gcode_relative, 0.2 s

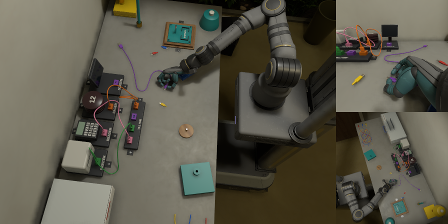R 482 -7 7, 23 67 -70, 95 -32 0, 7, tips 14 26 91, 15 53 92, 5 36 62. Base. Camera 437 622 1047, 2 -44 -90, -99 -12 4

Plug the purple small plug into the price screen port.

G91 G1 X0.8 Y0.3 Z-5.5 A0.0 B0.0 C0.0 S6.1
